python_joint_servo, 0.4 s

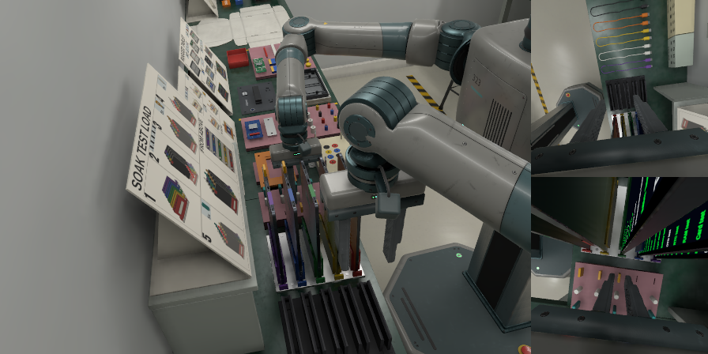R joints 91 38 -97 114 89 -74 -10, 547 -118 73, 1 16 -99, 100 -6 0, 22. L joints 120 53 -94 103 -67 106 -41, 542 324 355, 0 0 -100, 100 -6 0, 60. Torso joints 624. Camera 720 712 893, -8 -75 -65, -97 20 -11
right.servo_j([1.581, 0.658, -1.699, 1.988, 1.554, -1.299, -0.182])
right.gripper.move(0.022)
left.servo_j([2.098, 0.920, -1.633, 1.791, -1.175, 1.842, -0.711])
left.gripper.move(0.060)
torso.move(0.624)

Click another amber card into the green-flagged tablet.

right.servo_j([1.571, 0.658, -1.704, 1.989, 1.540, -1.291, -0.181])
